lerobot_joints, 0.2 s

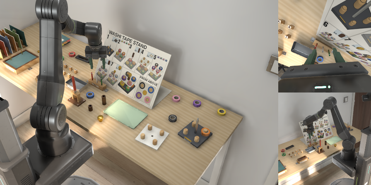R joints -27 36 88 -1 57 -9, 521 163 122, 0 -1 -100, 59 -80 1, 55. Torso joints 426. Base. Camera -434 -840 1126, 60 45 -66, 61 -79 1
{"j1.pos": -27.3, "j2.pos": 35.6, "j3.pos": 87.8, "j4.pos": -0.7, "j5.pos": 56.6, "j6.pos": -8.8, "grip.pos": 50, "t1.pos": 426.1, "forward.pos": 0.0, "left.pos": 0.0, "turn_left.pos": 0.0}

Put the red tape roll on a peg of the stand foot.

{"j1.pos": -33.1, "j2.pos": 39.3, "j3.pos": 82.1, "j4.pos": -0.1, "j5.pos": 58.7, "j6.pos": -10.3, "grip.pos": 50, "t1.pos": 426.1, "forward.pos": 0.0, "left.pos": 0.0, "turn_left.pos": 0.0}
